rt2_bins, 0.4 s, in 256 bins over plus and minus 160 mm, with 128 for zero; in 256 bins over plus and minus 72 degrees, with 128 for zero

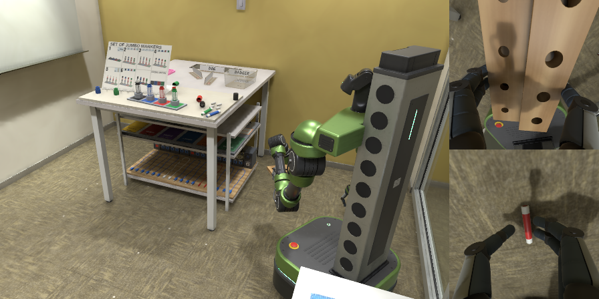R 327 -621 68, 2 1 -100, -93 -38 -2, 30, tips 0 -24 145, 12 23 147, -12 23 147. L 467 -113 406, 2 1 -100, -38 -92 -2, 104, tips 0 62 147, 12 -60 147, -12 -60 147. Base. Camera -673 1224 1437, 70 -55 -45, -61 -79 2

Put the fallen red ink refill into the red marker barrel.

0 127 128 127 128 128 128 194 128 128 128 128 128 128 128 128 128 128 128 128 128 128 128 74 128 128 128 128 128 128 128 128 128 128 128 128
